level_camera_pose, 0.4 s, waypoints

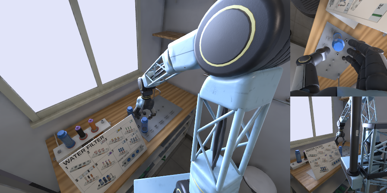R -3 615 522, -4 100 1, -95 -5 32, 52, tips 0 -39 176, 30 36 178, 0 37 178, -30 36 177. Base. Camera 1636, 0 64 77, 100 0 0
R499654380496600501405495532052t500500500i500500500m500500500r500500500 B500500500

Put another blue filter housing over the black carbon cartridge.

R499663381496600501405496532053m500501499
